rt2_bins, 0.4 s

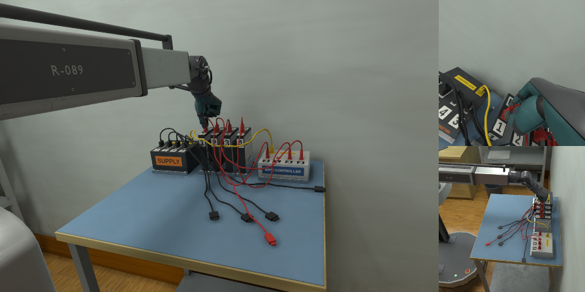R 825 41 174, 1 11 -99, 100 -2 1, 0, tips 15 41 120, 15 65 122, 7 33 76, -8 29 67, -17 31 57. Base. Camera 3 -329 386, 88 35 -31, 34 -94 -9

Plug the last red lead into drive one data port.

0 127 128 120 128 127 126 255 128 128 128 128 128 128 128 128 125 128 128 127 128 128 128 128 128 128
